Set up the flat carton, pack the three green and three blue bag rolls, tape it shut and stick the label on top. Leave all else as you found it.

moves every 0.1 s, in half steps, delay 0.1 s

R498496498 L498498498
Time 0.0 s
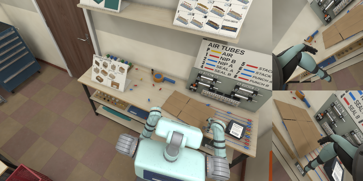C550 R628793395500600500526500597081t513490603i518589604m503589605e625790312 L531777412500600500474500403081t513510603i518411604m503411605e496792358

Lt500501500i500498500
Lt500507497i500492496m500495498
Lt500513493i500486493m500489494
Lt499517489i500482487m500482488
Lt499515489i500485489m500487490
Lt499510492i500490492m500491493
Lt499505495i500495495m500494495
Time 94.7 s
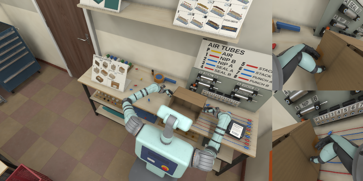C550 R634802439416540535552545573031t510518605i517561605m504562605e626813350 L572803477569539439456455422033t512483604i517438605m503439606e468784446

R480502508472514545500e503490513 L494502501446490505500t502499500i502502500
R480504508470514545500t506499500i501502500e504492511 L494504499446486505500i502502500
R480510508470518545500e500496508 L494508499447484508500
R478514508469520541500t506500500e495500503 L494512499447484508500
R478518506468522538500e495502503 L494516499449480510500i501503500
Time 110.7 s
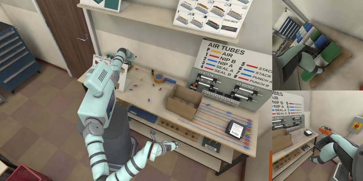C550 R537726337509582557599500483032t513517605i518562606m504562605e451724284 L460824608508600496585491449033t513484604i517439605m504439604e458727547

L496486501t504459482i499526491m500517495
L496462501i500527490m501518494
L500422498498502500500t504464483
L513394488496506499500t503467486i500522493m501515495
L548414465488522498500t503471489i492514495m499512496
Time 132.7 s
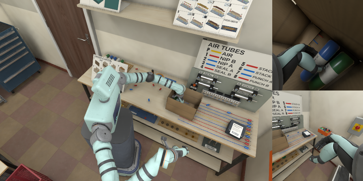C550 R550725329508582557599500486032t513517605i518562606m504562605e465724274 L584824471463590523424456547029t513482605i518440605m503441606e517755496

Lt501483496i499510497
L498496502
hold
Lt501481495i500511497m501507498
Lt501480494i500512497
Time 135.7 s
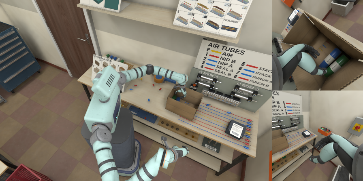C550 R550725329508582557599500486032t513517605i518562606m504562605e465724274 L584788472463590523422457546047t512491604i518431605m503431605e517741504

L467420561509454498500
L453450588511434496500
L445470599507426493500
L441480600505424495500
L436486601503424495500
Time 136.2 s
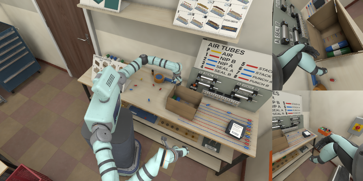C550 R550725329508582557599500486032t513517605i518562606m504562605e465724274 L573772491459591508409460496047t512491604i518431605m503431605e505726519

L432492600501424494500
L430498600499424496500
L426504601499424496500
L422508602499424496500
L420512602499426494500
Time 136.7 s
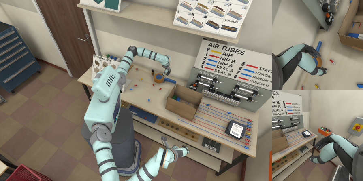C550 R550725329508582557599500486032t513517605i518562606m504562605e465724274 L554772518469593481433464435047t512491604i518431605m503431605e482713532

L418516602501428494500
L417518597501432496500
L415518595503432496500
L416520593505434497500
L414524591507436497500
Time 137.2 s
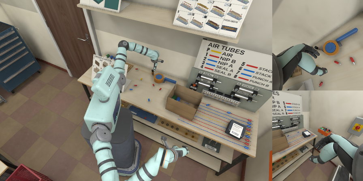C550 R550725329508582557599500486032t513517605i518562606m504562605e465724275 L532777546493594468488467406047t512491604i518431605m503431605e464699532

L414528589509438498500
L415532587508440500500
L413536584510442502500
L414540582511442504500
L416544579511444508500
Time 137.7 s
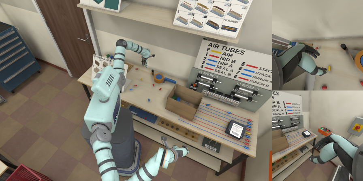C550 R550725329508582557599500486032t513517605i518562606m504562605e466724275 L509787571511597477543474414047t512491604i518431605m503431605e461695531

L419550577512448511500
L420556573514450513500
L420558571515452515500
L430552561513460515500
L461530531509478508500
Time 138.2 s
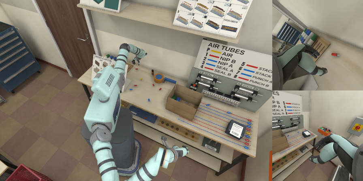C550 R550725330508582557599500486032t513517605i518562606m504562605e466724275 L489801591509599492579488440047t512491604i518431605m503431605e466708535

L489508506
hold
hold
hold
hold
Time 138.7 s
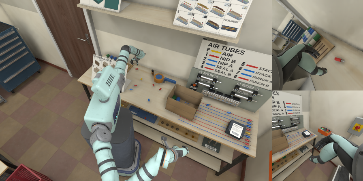C550 R550725329508582557599500486032t513517605i518562606m504562605e466724275 L484805595506600496585493448047t512491604i518431605m503431605e468713536

L500500498
hold
L498498498
hold
hold
B499501500
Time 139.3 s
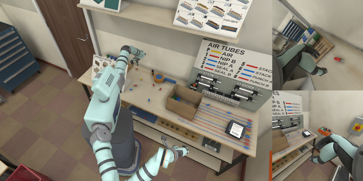C550 R550725330508582557599500486032t513517605i518562606m504562605e466724275 L484805595506600496585493447047t512491604i518431605m503431605e468713536

B491503500
B479508500
B467513500
B457517500
B449520500
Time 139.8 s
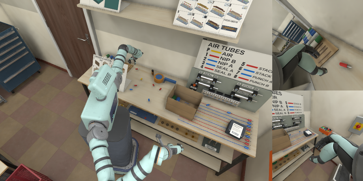C550 R541726334508582557599501486032t513517605i518562606m504562605e457724279 L474805600506600497585493447047t512491604i518431605m503431605e460713541

B445521500
B445521501
B448520501
B455518500
B464514500
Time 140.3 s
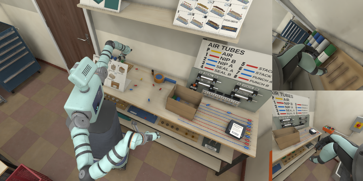C550 R511725352508582557599500486032t513517605i518562606m504562605e430724295 L445806617507600496585492448047t512491604i518431605m503431605e432713556

B474510500
B487505500
hold
hold
hold
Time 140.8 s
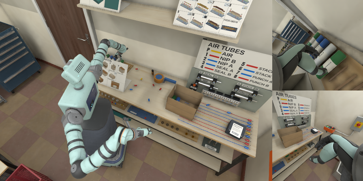C550 R503725356508582557599500486032t513517605i518562606m504562605e419724301 L437805622507600496585492447047t512491604i518431605m503431605e421713562

hold
hold
L491498502500500500500
hold
hold
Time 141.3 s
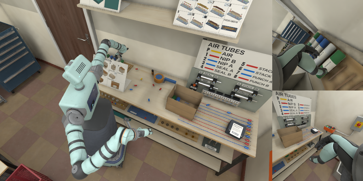C550 R503725356508582557599500486032t513517605i518562606m504562605e419724301 L437805622506600496585493447047t512491604i518431605m503431605e422713562

L497532495
L491564496
L488564500
L492554500
L494546499
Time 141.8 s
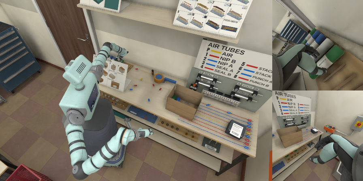C550 R504725356508582557599500486032t513517605i518562606m504562605e420724301 L436818622506600496585493448047t512491604i518431605m503431605e423722563

L496536497
L498522498
Lm500495501
Lm500494501
hold
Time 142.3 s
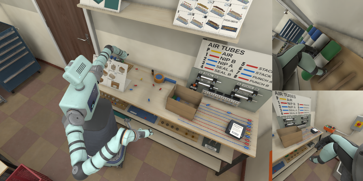C550 R504726356508582557599500486032t513517605i518562606m504562605e419724301 L436825621505600497585494447046t512491604i518431605m503434605e425729563

L496500501m500493501
Lt500497500i500503500m500497501
Lt500491500i500509500m500499500
Lt500498500i500503500m501500500
Lt501490499i500505500m500503499
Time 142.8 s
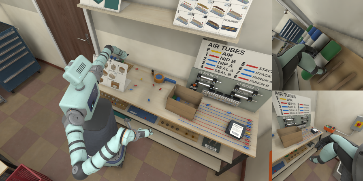C550 R504726356508582557599500486032t513517605i518562606m504562605e419724301 L436825621505600497585494447039t512487604i518435605m503435605e425729563

Lt502478494i499513497m500507498
Lt504463486i499523493m500512496
L498496500t504463484i499524492m500512496
L496484501t504461482i499527490m500516495
L495468503t504463483i499528490m501517495
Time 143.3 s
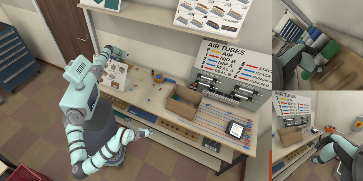C550 R504725356508582557599500486032t513517605i518562606m504562605e419724301 L436825621505600496585493447028t513479603i517438604m503438604e425729563

L496450499i500528490m501517495
L496434497
L498422498t501466486i505523493m501512497
L498422498t499471489i505519494m501509497
L498450498t497476492i504516496m501507498
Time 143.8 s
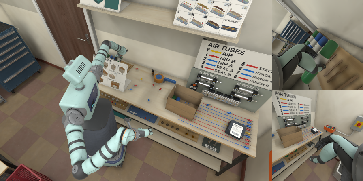C550 R504725356508582557599500486032t513517605i518562606m504562605e419724301 L435811622506600497585493447027t515480604i513441604m503442604e422717563

Lt497482495i501512497m501506498
Lt499486496i500509498m500506498
L498496500t501488498i500507499m500505499
hold
Lt503480495i500511498m500508498 B506498500
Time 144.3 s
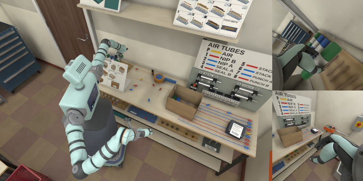C550 R504725356508582557599500486032t513517605i518562606m504562605e420724301 L435805622506600496585493447030t510482604i518440605m504439605e421713562

Lt504473491i500516495m500511496 B517494500
B529489500
Lt504472491i499518495m500513496 B540485500
Lt504471490 B548483500
Lm500513496 B553481500
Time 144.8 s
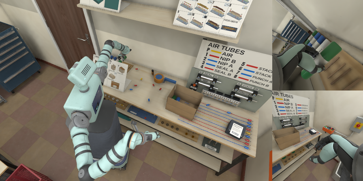C550 R517725349508582557599500486032t513517605i518562606m504562605e431724295 L448805614506600496585493447028t511481604i518441605m504440605e432712556

Lt504473491i499516495m500512496 B557479500
Lt504475493i499514496m500511497 B557479501
Lt503478493i499513496m500510497 B554480501
Lt503479494i500512497m500509497 B549482500
Lt502481495i500510497m500508497 B541485500
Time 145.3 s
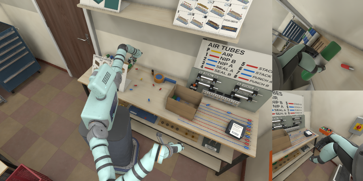C550 R547726333508582557599500486032t513517605i518562606m504562605e460724279 L478805599506600496585493448029t512482604i517441605m503441605e461713541

Lt502483496i500510498m501507498 B531489500
Lt501483496 B520493500
B509497500
Lt501481495
hold
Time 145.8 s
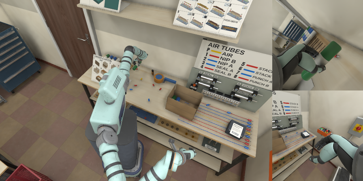C550 R558726327508582557599500486032t513517605i518562606m504562605e473724272 L489805592506600497585493448030t512482604i518440605m504440605e474712533

Lt501479494i500512497m500509497
Lt502478494
Li500513496
hold
hold
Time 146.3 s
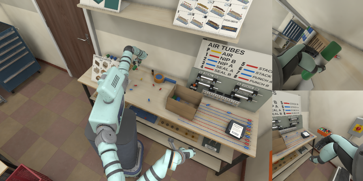C550 R558725327508582557599500486032t513517605i518562606m504562605e474724272 L489805593506600496585493448029t512482604i518441605m504440605e475713533

hold
Lt502476493m500510497
L501490496500506500500i499513497
L511456486495532503500
L522422472491562504500
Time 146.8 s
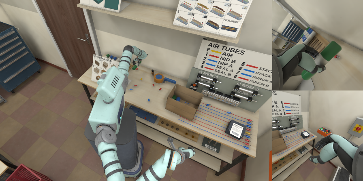C550 R558725327508582557599500486032t513517605i518562606m504562605e474724272 L489805593506600496584493446029t512482604i518441605m504440605e474712533

L531414457491574506500
L540422447491576506500
L549434439489576506500t502478494
L559444431489576506500
L565454422489576506500t502479495i499512497m500509497
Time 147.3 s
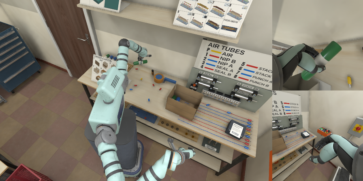C550 R558725327508582557599500486032t513517605i518562606m504562605e474724272 L501784578492599487526490404029t512482604i518441605m504440605e467691526

L571462415487576505500t502480495i499511497
L577468406489574506500
L580474400489572506500t502481495m500508497e489504502
L580482398489568506500
L582486398489566506500
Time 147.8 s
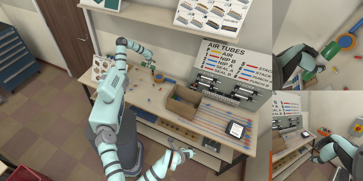C550 R558726327508582557599500486032t513517605i518562606m504562605e474724272 L521776553477597489458480411029t513482605i518441605m504441605e462685522

L582488398489564504500t502480495
L582490398489562504500t502479494i500512497m500509497
L583492397491560504500
L583494397491556504500
L583494397491554504500t501478494
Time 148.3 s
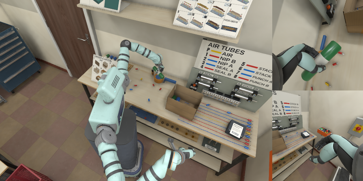C550 R558725327508582557599500486032t513517605i518562606m504562605e474724272 L544773526467594498417470452029t513482604i518441605m504441605e470695528

L582494398491554502500
L580496398491552502500
L578496398493548503500e593578482
L578496398493548503500e599566465
L578496398493548503500
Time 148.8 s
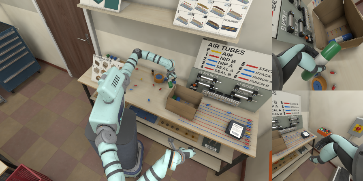C550 R558725327508582557599500486032t513517605i518562606m504562605e474724272 L568773498464593509407464499029t513482604i518441605m504441605e493718529

L578496398493546503500t501479495
L578496398494546501500
L578496400494546501500
L572504409494542501500
L542538443496524499500t501481495i500511497m500508497
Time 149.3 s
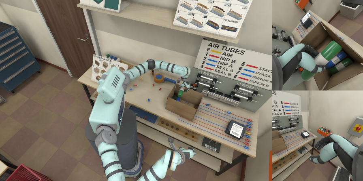C550 R558726327508582557599500486032t513517605i518562606m504562605e473724272 L591773470467592518418462543029t513482605i518441605m504441605e520731509

L512574482
L497588504500500498500t501482495i499510497
L494590507
L497592504t501480495
L500592502t501477493i500513497m500509497
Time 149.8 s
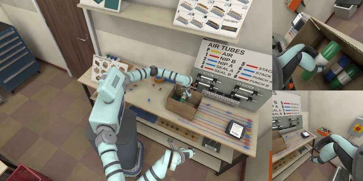C550 R558725327508582557599500486032t513517605i518562606m504562605e473724272 L594792465468593520421462549029t513482605i518440605m503441605e525742500

L498590502t501474492i500515496m500510497
L498588502t502473492i500516496
L498578502t502474492
L495564503t502475492i499515496
L495550503t502477493i499514496
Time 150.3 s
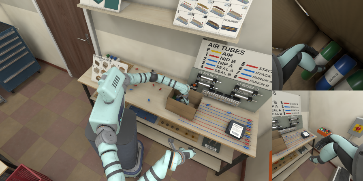C550 R558726327508582557599500486032t513517605i518562606m504562605e473724272 L595817465468592520421462549029t512482605i518441605m503440605e524754495

L497534504t501479494i500512497m501509497
L498516502t501481495
Lt501482495i500511497
Li499510497
Lt501482496
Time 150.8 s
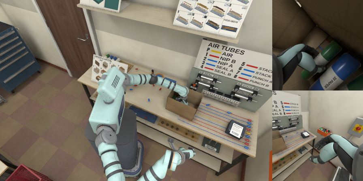C550 R558726327508582557599500486032t513517605i518562606m504562605e473724272 L594826465468593520421462548029t512482605i518441605m504440605e524758492

L498496502t501481495
Lt502478494i500513497m500510497
L498496502t502476493
L495494503t502475492i500514496
Lm500510496
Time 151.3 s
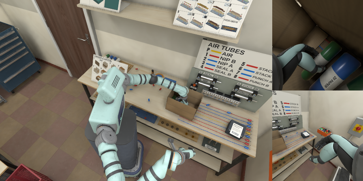C550 R558726327508582557599500486032t513517605i518562606m504562605e473724272 L594826465468593520421462548029t512482605i518441605m504440605e524758492

Lt502476493
Lt502477493i499513496
hold
Lt501488498i499506499m500505499
Lt500499500i501500500m500500501
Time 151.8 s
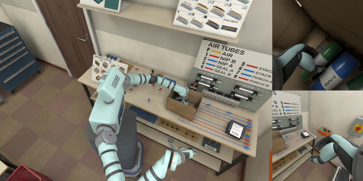C550 R558725327508582557599500486032t513517605i518562606m504562605e473724272 L594826465468593520421462548029t512482604i518441605m504441605e523758492

Lt500501500i500499500m500499500
Lt500501500i501499500m500499500
Lt500501500i500499500m500498499
Lt500501500i500498500m500498500
Lt500507499i500492499m500492499
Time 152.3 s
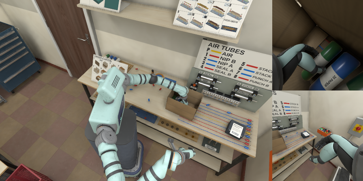C550 R558725327508582557599500486032t513517605i518562606m504562605e473724272 L594825465468593520421462548035t512485605i519438605m504437606e523758492

Lt501508499i499491499m500492499
Lt501506500i499494500m500494500
Lt501502500i499499500m500499500
L498484500
L498460500t500499500i500501500
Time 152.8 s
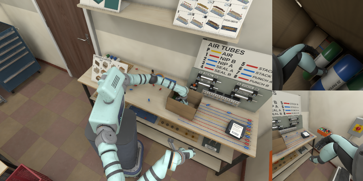C550 R558725327508582557599500486032t513517605i518562606m504562605e473724272 L594825465468593520421462548050t513492604i518430605m504430605e523758492

L498428500t500499500
L498394500
L498374502
L498368502
L494368507500496502500
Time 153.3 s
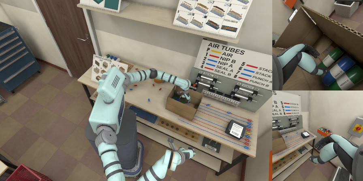C550 R558725327508582557599500486032t513517605i518562606m504562605e473724272 L594800465469593520421463548048t513491604i518431605m504431605e524748499

L488374518502488500500
L477396544504468499500
L462430578508444500500
L447456599508428500500
L439472608504422499500
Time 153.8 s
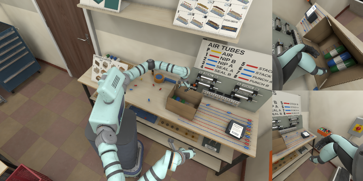C550 R558726327508582557599500486032t513517605i518562606m504562605e473724272 L588773477465593514409463519048t513491604i518431605m504431605e519732510

L434484611500422498500
L430492610500422498500
L427496607498422498500
L425500607496424497500
L421506608496424497500
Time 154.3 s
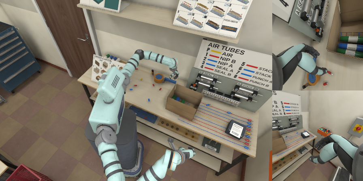C550 R558725327508582557599500486032t513517605i518562606m504562605e473724272 L571771504467594490416465458048t513491604i518431605m504431605e497718527

L419512608498426498500
L417514603498428498500
L416516599500430498500
L414518599502434498500
L413520596503434496500
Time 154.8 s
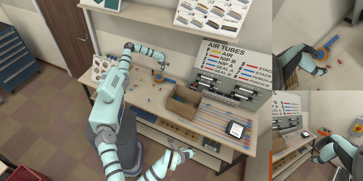C550 R558725327508582557599500486032t513517605i518562606m504562605e473724272 L550775533485594469463466414048t513491604i518431605m504431605e476702530

L413522594505434497500
L412524592506438499500
L412528590506440501500e486494499
L412534588507440504500
L413538584509442504500
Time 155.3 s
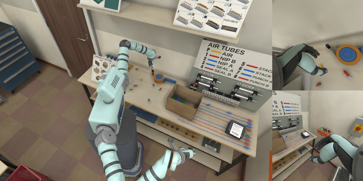C550 R558725327508582557599500486032t513517605i518562606m504562605e473724272 L527782559507595470520470407048t513491604i518431605m504431605e468694528

L414540582511444506500
L414544580513446509500
L415552576514448513500
L417558575513450515500
L420560573515452517500
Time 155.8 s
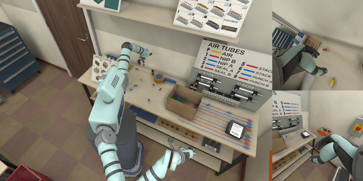C550 R558725327508582557599500486032t513517605i518562606m504562605e474724272 L500797586512598488571483432048t513491604i518431605m504431605e471702531

L438546555513464515500
L471522523507484507500
L494504501
hold
hold
